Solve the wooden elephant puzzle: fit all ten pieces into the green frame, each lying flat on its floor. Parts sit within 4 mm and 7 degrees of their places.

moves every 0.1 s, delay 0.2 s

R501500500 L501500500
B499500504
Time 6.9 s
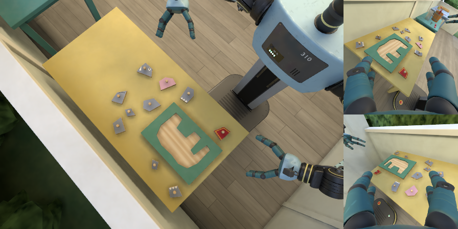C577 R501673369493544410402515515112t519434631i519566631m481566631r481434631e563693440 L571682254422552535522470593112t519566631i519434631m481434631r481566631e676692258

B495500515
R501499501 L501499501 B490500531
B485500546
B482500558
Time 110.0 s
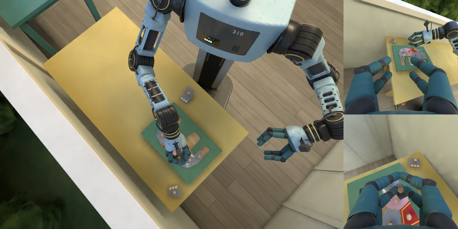C577 R508714252530569434409500458000t519493628i519504627m481512630r481488630e463699355 L580682262419552472452470583038t519527631i519473631m481473631r481527631e650695335

R522499508500474500500
R522500508500473500500
R522500508500473499500
R522500508500473499500
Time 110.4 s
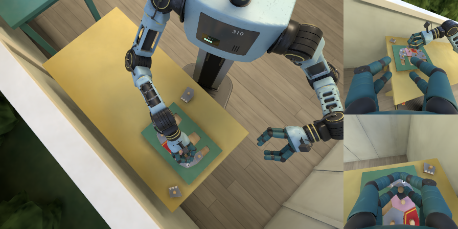C577 R516714254547569445425499434000t519493628i519504627m481512630r481488630e461697353 L580682262419552472452470583038t519527631i519473631m481473631r481527631e650695335

R521500508500474499500
R522501508500474500500
R522502508500474500500
R522503508500473500500
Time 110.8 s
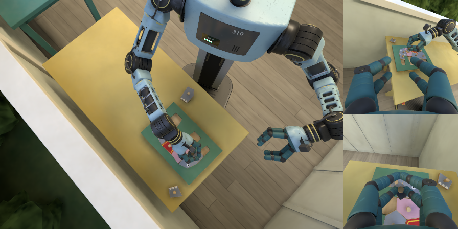C577 R522714256560569459444500417000t519493628i519504627m481512630r481488630e462694349 L580682262419552472452470583038t519527631i519473631m481473631r481527631e650695335

R522504508500473499500
R522507508500473499500
R521509508500474500500
R520513508500476500500
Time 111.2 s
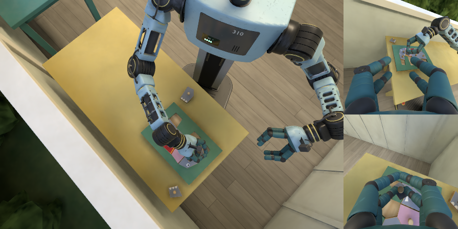C577 R530716259569569478470500405000t519493628i519504627m481512630r481488630e467691342 L580682262419552472452470583038t519527631i519473631m481473631r481527631e650695335

R518516507500478500500
R514520506500483500500
R510522505499488500500
R505518503499493500500
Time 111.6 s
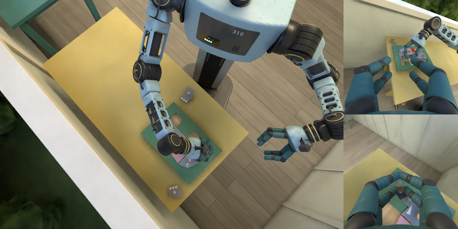C577 R537722261573569498497500400000t519493628i519504627m481512630r481488630e474688336 L580682262419552472452470583038t519527631i519473631m481473631r481527631e650695336

R502513502
hold
hold
hold
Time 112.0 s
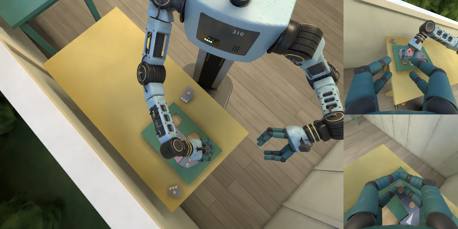C577 R538726262573568501501500400000t519493628i519504627m481512630r481488630e477687335 L580682262419552472452470583038t519527631i519473631m481473631r481527631e650695335

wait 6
R500501502500501501500
R500503502500503501500
R500504501
R499504501500501500500
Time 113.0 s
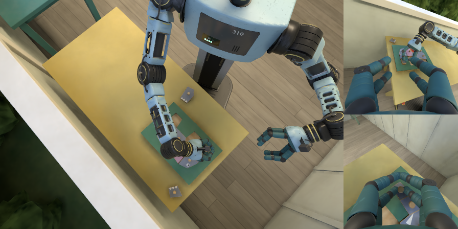C577 R538726262572569500500500400000t519493628i519504627m481512630r481488630e477688336 L580682262419552472452470583038t519527631i519473631m481473631r481527631e650695335

hold
R498501501
R498500500
R497500500
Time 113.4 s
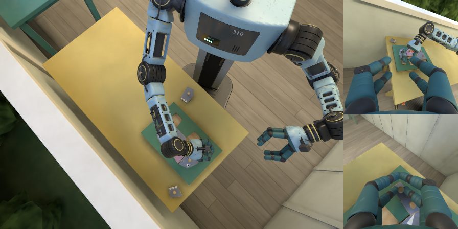C577 R537728262572569499499500400000t519493628i519504627m481512630r481488630e477688336 L580682262419552472452470583038t519527631i519473631m481473631r481527631e650695335

R498501500
R499503501
R500505502
R501506503
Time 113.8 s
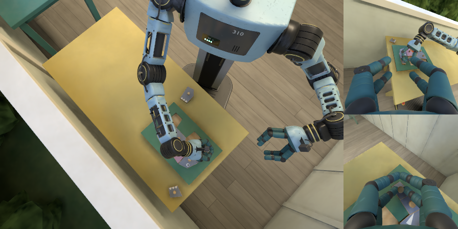C577 R537728261572569499499500400000t519493628i519504627m481512630r481488630e477688336 L580682262419552472452470583038t519527631i519473631m481473631r481527631e650695335

R501505503
R501504502
hold
hold
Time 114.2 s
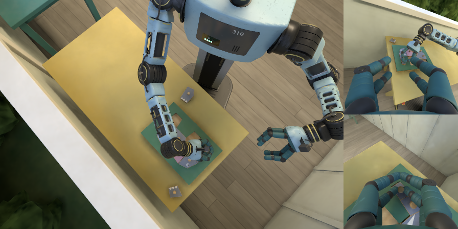C577 R537730262572569499499500400000t519493628i519504627m481512630r481488630e477689336 L579682262419552472452470583038t519527631i519473631m481473631r481527631e650695335

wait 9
Rt500508496i500487493m500477488r500523488
Rt500501499i500496498m500487494r500513494
Rt500492503i500509503m500501500r500499500
Rt500489503i500514504m500507501r500494501
Rm500507501r500493501
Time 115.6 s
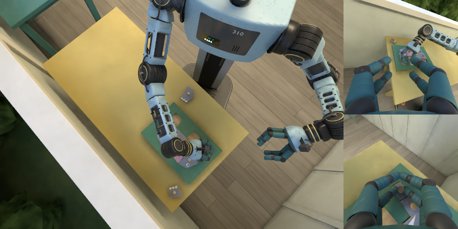C577 R538730262572569499499500400000t519491628i519505627m481512630r481487630e477689336 L580682262419552472452470583038t519527631i519473631m481473631r481527631e650695335

Ri500509502m500507501r500494501
Rm500503500r500497500
Rm500501500
R499497502m500499500r500501500
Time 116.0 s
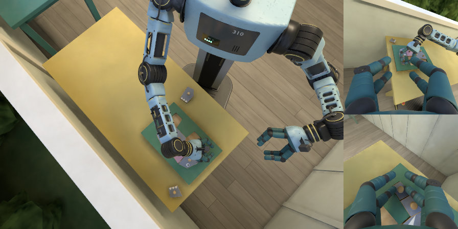C577 R538730262572569499499500400020t519482631i519518631m481520631r481481631e477689336 L580682262419552472452470583038t519527631i519473631m481473631r481527631e650695335

R499492502
R499485502t500491500i500509500m500508500r500492500
R500478501
R496475502500502500500
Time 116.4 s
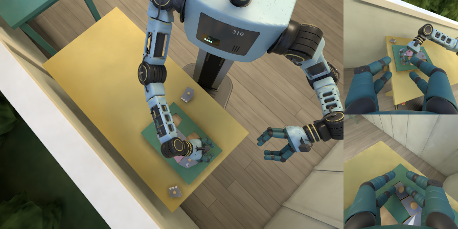C577 R537728262572569499499500400028t519477631i519522631m481522631r481478631e477689336 L580682262419552472452470583038t519527631i519473631m481473631r481527631e650695335

R487476505500505500500
R473479508500509500500
R458481511500514500500e461509525
R445483514500518500500
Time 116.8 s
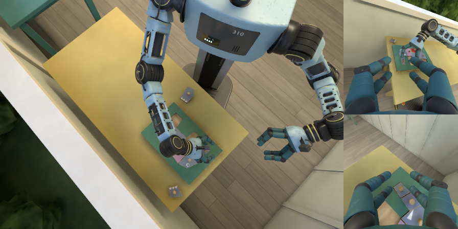C577 R533720263572569495493500400038t519473631i519527631m481527631r481473631e472689338 L580682261419552473452470583038t519527631i519473631m481473631r481527631e650695335

R436484517501521500500
R431486518501523500500
R429487519501524500500
R429488518500524500500
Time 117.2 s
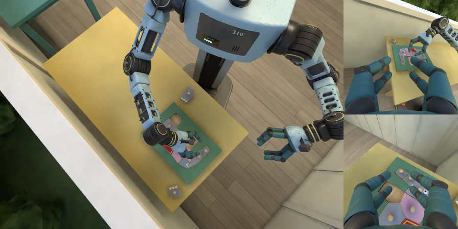C577 R513716267568570478470500405038t519473631i519527631m481527631r481473631e458692350 L579682262419552473452470583038t519527631i519473631m481473631r481527631e650695335

R429488518500524500500
R429489518501524500500
R428490518501525500500
R428490518501525500500
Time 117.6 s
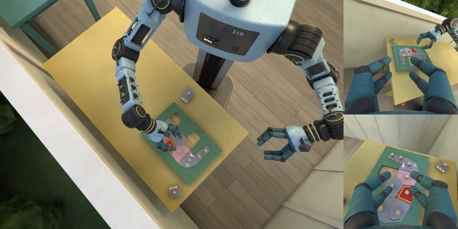C577 R491712272560570461446500416038t519473631i519527631m481527631r481473631e446692365 L579682262419552473452470583038t519527631i519473631m481473631r481527631e650695335

R428491518501525501500
R431491517500523501500
R438492516500521501500
R448493513500518500500
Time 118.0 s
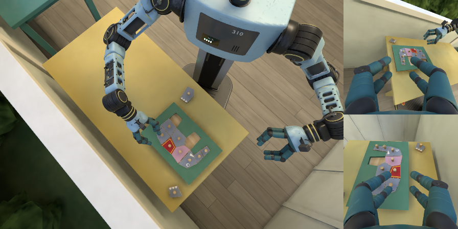C577 R468709278547570447425500434038t519473631i519527631m481527631r481473631e438689380 L579682262419552473452470583038t519527631i519473631m481473631r481527631e650695335

R461494510500514500500
R473496507500509500500
R485498504500505501500
hold
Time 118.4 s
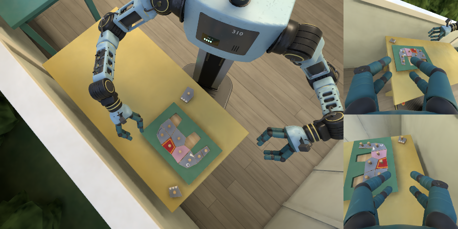C577 R456707280540570441417500445038t519473631i519527631m481527631r481473631e435685388 L579682262419552472452470583038t519527631i519473631m481473631r481527631e650695335

hold
hold
hold
hold
hold
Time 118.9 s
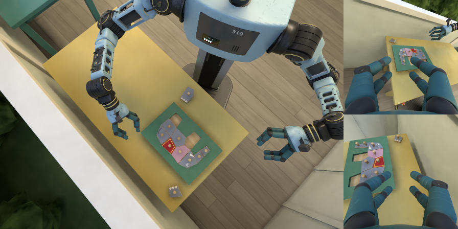C577 R454707281538571440416500446038t519473631i519527631m481527631r481473631e435685389 L579682262419552472452470583038t519527631i519473631m481473631r481527631e650695335

L501500501
R501499501
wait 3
L500499501
L496498501500500502500
L489494502500501507500
L479490503501502512500e496503498
L468484505502503519500e495504497
L459478506504504525500e495504496
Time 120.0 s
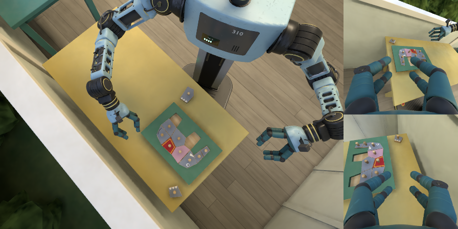C577 R454707281538571440416500446038t519473631i519527631m481527631r481473631e435685388 L577681262416548473455467583038t519527631i519473631m481473631r481527631e649696335

L452471507507504532500e492507495
L449463507510503538500e489508495
L449458507515502544500e487510495
L451455504521500548500e485511494
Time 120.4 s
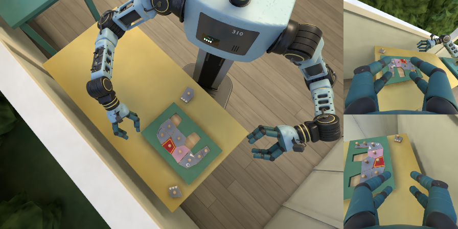C577 R454707281538571440416500446038t519473631i519527631m481527631r481473631e435685388 L564674263406527479468453582038t519527631i519473631m481473631r481527631e647697333

L456456499528498550500e484512494
L462463492537495550500e482513493
L467476484545493548500e480514493
L469495477555491545500e478514494
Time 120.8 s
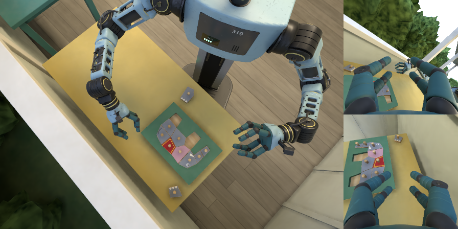C577 R454707281538571440416500446038t519473631i519527631m481527631r481473631e435685389 L547657264405478478504423564038t519527631i519473631m481473631r481527631e643700331

L468518473564490541500e476515493
L466542474574491536500e472515494
L460564481584493532500e466517494
L449579497595499528500e458519493
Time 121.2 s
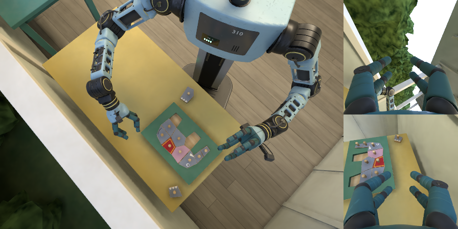C577 R454707281538571440416500446038t519473631i519527631m481527631r481473631e435685389 L537658255424460448542410509038t519527631i519473631m481473631r481527631e636705329

L434583523603507526500
L420575554606516524500
L413561585607522520500e442509478
L417545609607525513500e445501470
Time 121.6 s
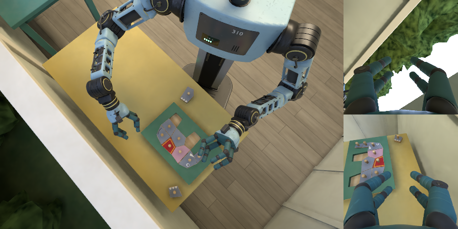C577 R454707281538571440416500446038t519473631i519527631m481527631r481473631e435685389 L519683256429506430563463432038t519527631i519473631m481473631r481527631e620711327

L433534623605524503500e452493462
L457528623599519490500e460488458
L481524612589513477500e468483456
L502522594577506467500e474480457
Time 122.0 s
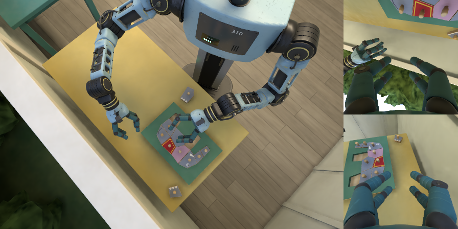C577 R454707281538571440416500446038t519473631i519527631m481527631r481473631e435685389 L495698292415550486545557431038t519527631i519473631m481473631r481527631e605711319

L518519576566501459500e479478460
L528516561554497454500e482478465
L533511548544495453500e484478469
L535507537535494453500e486479472
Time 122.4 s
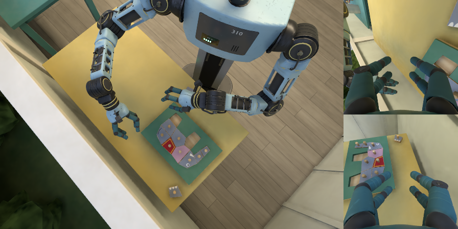C577 R454707281538570440416500446038t519473631i519527631m481527631r481473631e435685389 L498705320439570537569570483038t519527631i519473631m481473631r481527631e598705307

L535504527528494456500e488480476
L533501519521494460500e490482480
L530499513515495465500e491484483
L525498509511496471500e493487487
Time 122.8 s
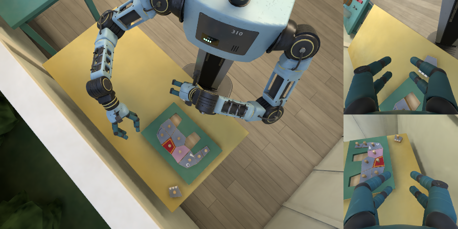C577 R454707281538570440416500446038t519473631i519527631m481527631r481473631e435685389 L508707330468575557593536505038t519527631i519473631m481473631r481527631e594699299

L519498506507497478500e494490490
L513498504504498485500
hold
hold
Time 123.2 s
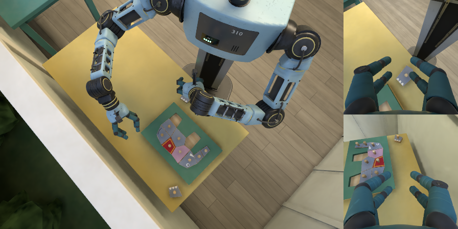C577 R454707281538570440416500446038t519473631i519527631m481527631r481473631e435685389 L516707334489575565599503513038t519527631i519473631m481473631r481527631e592696296

L502499501501500499500
hold
hold
hold
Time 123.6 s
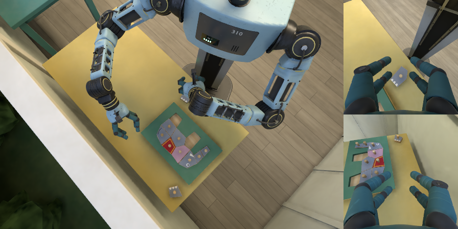C577 R454707281538570440416500446038t519473631i519527631m481527631r481473631e435685389 L517707334492575566599500513038t519527631i519473631m481473631r481527631e592696296

hold
hold
L502500500
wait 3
L501507500e504496496
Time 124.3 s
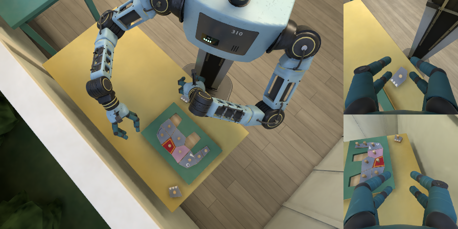C577 R454707281538570440416500446038t519473631i519527631m481527631r481473631e435685389 L517707334491574566599500513038t519527631i519473631m481473631r481527631e592696296

L501515500e507494493
L501526500e510497496
L502534500
L502537500
L502536500
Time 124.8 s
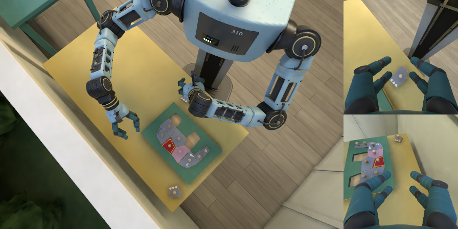C577 R454707281538570440416500446038t519473631i519527631m481527631r481473631e435685389 L517714334492574566599500513038t519527631i519473631m481473631r481527631e595695294

L502529500
L502522500499500500500
hold
L501506500
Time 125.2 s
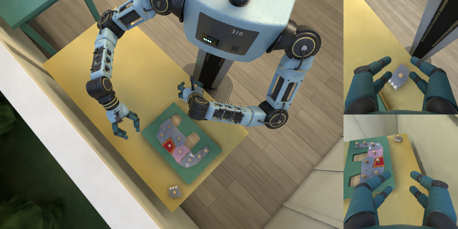C577 R454707281538570440416500446038t519473631i519527631m481527631r481473631e435685389 L517723334492574566599500513038t519527631i519473631m481473631r481527631e597697297

hold
hold
L501500501
hold
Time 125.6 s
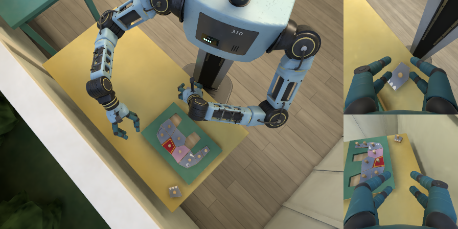C577 R454707281538570440416500446038t519473631i519527631m481527631r481473631e435685389 L517725333492575566599500513038t519527631i519473631m481473631r481527631e597697297

L501504501t500495500i500505500m500505500r500495500
L501511501
L501517501t500495500i500505500m500505500r500495500
L501521502500499500500t500498499i500503499m500503499r500497499
L501520502t500492498i500512497m500512497r500488497
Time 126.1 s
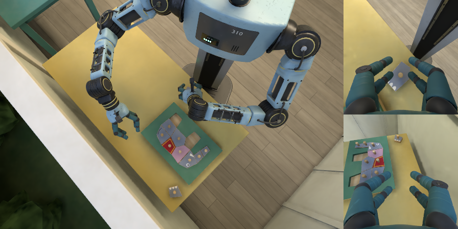C577 R454707281538570440416500446038t519473631i519527631m481527631r481473631e435685389 L517728334492575566599500513029t519522631i519477631m481477631r481523631e597698297

L501516501t500497499i500504499m500504499r500496499
L501510500t500493498i500510497m500510497r500490497
L501506500t500498501i500502501m500502501r500498501
hold
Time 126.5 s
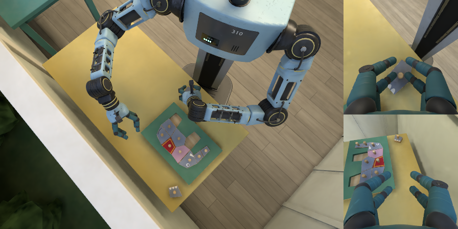C577 R454707281538570440416500446038t519473631i519527631m481527631r481473631e435685389 L517734334491575566599500513016t519517630i519484629m481484629r481516629e598699299

Lt500499502i500500502m500495502r500505502
Lt500497501i500502501m500496501r500504501
Lt500496501i500503501
Lt500495498i500507498m500509498r500491498
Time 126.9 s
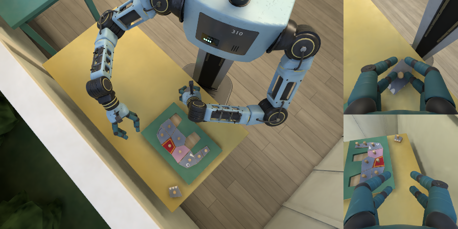C577 R454707281538570440416500446038t519473631i519527631m481527631r481473631e435685389 L517735334491575566599500514010t519513631i519487631m481483631r481517631e598699299

Lt500489494i500517492m500521492r500479492
L501495500t500499500i500501500m500504500r500496500
L501487500500498501500t500500501i500501500m500502499r500498499
L501477497500495501500t500494498i500509496m500512495r500488495
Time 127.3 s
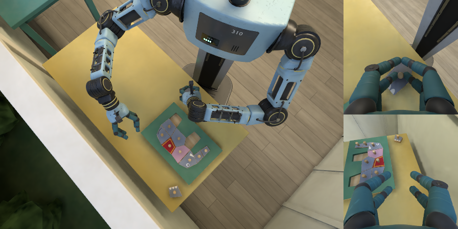C577 R454707281538570440416500446038t519473631i519527631m481527631r481473631e435685389 L517734334491575566599500514000t519508629i519495628m481487630r481513630e598699299

L501469493500489500500t500487493i500519490m500521489r500479489
L501467489500483500500t500490495i500515492m500519491r500481491
L501470486500479500500t500492497i500512494m500516493r500484493
L501475484500476500500t500493497i500511494m500515493r500485493
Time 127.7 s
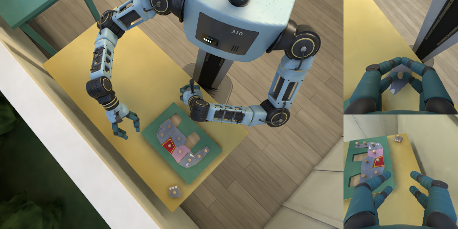C577 R454707281538570440416500446038t519473631i519527631m481527631r481473631e435685389 L517725331483575564597500526000t519506629i519496628m481488630r481512630e601698297

L502480483500475500500t500493497i500510495m500514494r500486494
L501486486500479500500t500494497i500509495m500513494r500487494
Li500509496m500513495r500488495
L501496496t500495497i500508496m500512495
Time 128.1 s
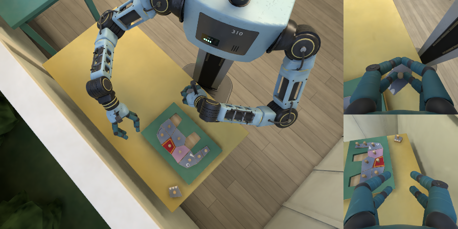C577 R454707281538570440416500446038t519473631i519527631m481527631r481473631e435685389 L516719326467575557587500549000t519507629i519495628m481488630r481512630e608698297

hold
L501499500500499501500t500495498m500512495
Lt500494497i500509495m500513494r500487494
Lt500493497i500511495m500515494r500486494
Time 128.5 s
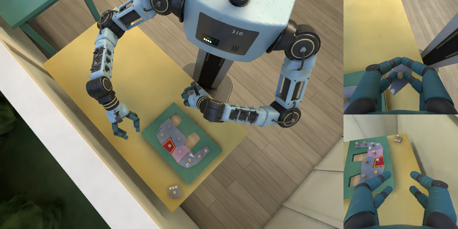C577 R454707281538570440416500446038t519473631i519527631m481527631r481473631e435685389 L516718325466575556585500552000t519507629i519495628m481488630r481512630e609697297

hold
L501499500500499500500
L501497497500495500500
L501495493500489500500i500510495
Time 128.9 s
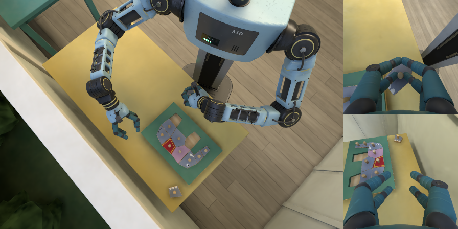C577 R454707281538570440416500446038t519473631i519527631m481527631r481473631e435685389 L516718325465575556585501552000t519507629i519496629m481488630r481512630e609698297

L501494489500483500500m500514494
L502493486500478500500t500494497i500509495m500513494r500487494
L502494484500476500500
L502494483500474500500
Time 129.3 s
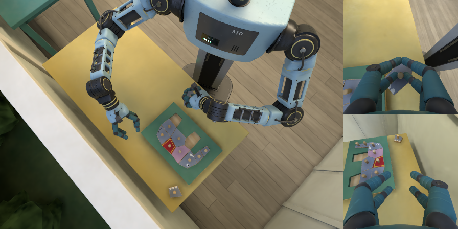C577 R454707281538570440416500446038t519473631i519527631m481527631r481473631e435685389 L516717322457575550576500565000t519507629i519496629m481488630r481512630e613697298

L501495482500474500500
L501495482500474500500t500493497m500514494r500486494
L501496482500474501500i500510495m500514493
L501497482500474501500
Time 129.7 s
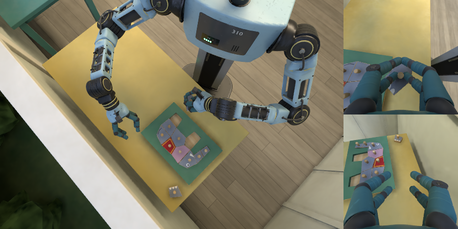C577 R454707281538570440416500446038t519473631i519527631m481527631r481473631e435685389 L516715316445575536555500583000t519507629i519496628m481488630r481512630e619698300

L501497482500473501500
L502497483500473500500
L502498482500473500500
L502498483500474500500m500515494r500485494
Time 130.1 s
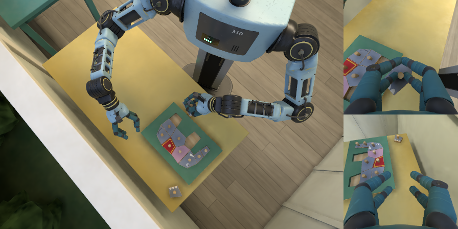C577 R454707281538570440416500446038t519473631i519527631m481527631r481473631e435685389 L516714309436575517525500597000t519507629i519496628m481488630r481512630e623698303

L501498482500474500500m500515493r500485493
L501498482499474500500
L502499482499474500500
L502499482499473500500
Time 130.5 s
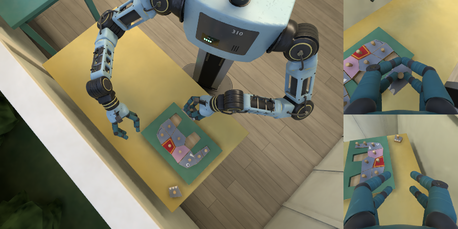C577 R454707281538570440416500446038t519473631i519527631m481527631r481473631e435685389 L516714303434575498497500600000t519507629i519496628m481488630r481512630e623700306

L502499482500473500500
L502499483500473500500
L502499483500473500500
L502500483499474500500
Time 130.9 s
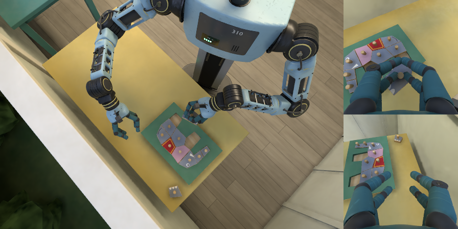C577 R454707281538570440416500446038t519473631i519527631m481527631r481473631e435685389 L516714297437575482472500596000t519507629i519496628m481488630r481512630e621704309

L502500482499474500500e482509507
L502500482499474500500e480509506
L503500482499473500500e478508505
L503501483500473500500
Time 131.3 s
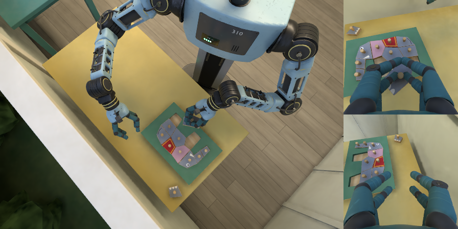C577 R454707281538570440416500446038t519473631i519527631m481527631r481473631e435685389 L517714291444575464446500584000t519507629i519496628m481488630r481512630e616707312

L502501483500473500500
L502502483500474500500
L502503483499474499500
L503503483499474499500
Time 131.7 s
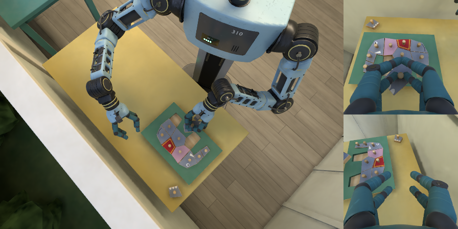C577 R454707281538570440416500446038t519473631i519527631m481527631r481473631e435685389 L517714285457575450424499565000t519507629i519496628m481488630r481512630e609709314

L503504483500473499500e474502504
L503505483500473500500e474501503
L503507483500473500500e473502507
L503510484499474500500e471505516
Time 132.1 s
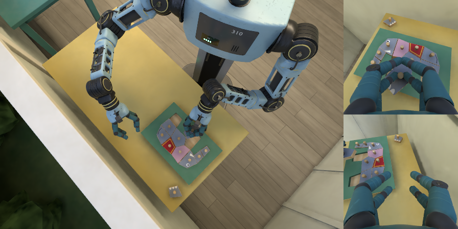C577 R454707281538570440416500446038t519473631i519527631m481527631r481473631e435685389 L519716278476575439407500537000t519507629i519496628m481488630r481512630e600710316

L503513485499476500500e471506523
L502516487499478500500e473505526
L502519490500482500500e478505527
L502521493500487500500e484504526
